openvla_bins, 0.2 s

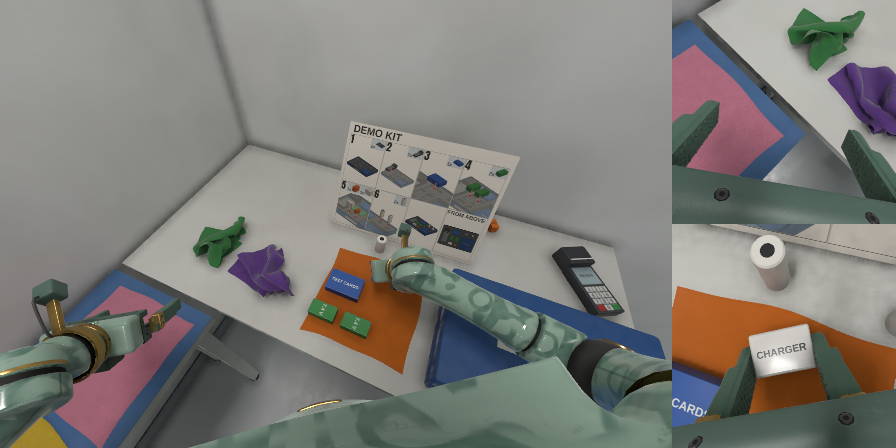R 131 115 685, -5 14 99, 99 -9 6, 48. L -355 158 476, -14 -5 99, 98 -14 13, 110. Base. Head -12 52. Camera 650, 0 -62 -78

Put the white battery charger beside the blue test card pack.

128 132 134 128 128 127 104 128 128 128 128 128 128 255 128 128 128 128 128
